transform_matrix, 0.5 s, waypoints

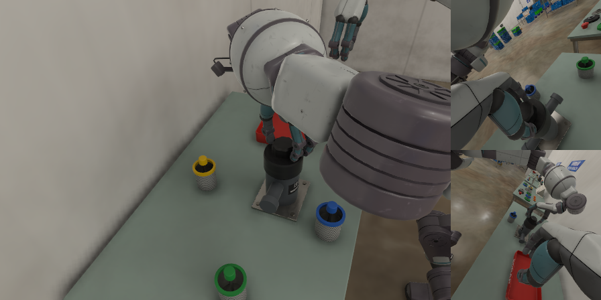R 517 -228 1044, 0 1 -100, 34 94 1, 40, tips 21 28 153, 30 88 155, 6 88 154. L 645 107 962, 0 1 -100, 83 -56 -1, 58, tips 22 -18 153, 30 -97 155, 6 -97 155. Camera 593 670 1448, 25 -71 -66, -96 -25 -9
right matrix: -0.939 0.344 0.003 0.517 0.344 0.939 0.006 -0.228 -0.001 0.007 -1.000 1.044; gripper: 0.040; thumb: 0.021 0.028 0.153; index: 0.030 0.088 0.155; middle: 0.006 0.088 0.154
left matrix: 0.564 0.826 -0.005 0.645 0.826 -0.564 0.006 0.107 0.002 -0.007 -1.000 0.962; gripper: 0.058; thumb: 0.022 -0.018 0.153; index: 0.030 -0.097 0.155; middle: 0.006 -0.097 0.155

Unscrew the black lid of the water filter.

right matrix: -0.938 0.345 0.002 0.517 0.345 0.938 0.007 -0.228 0.001 0.007 -1.000 1.044; middle: 0.006 0.088 0.155
left matrix: 0.507 0.862 -0.006 0.645 0.862 -0.507 0.007 0.107 0.003 -0.009 -1.000 0.962; gripper: 0.035; thumb: 0.021 -0.022 0.153; index: 0.030 -0.091 0.155; middle: 0.006 -0.090 0.155
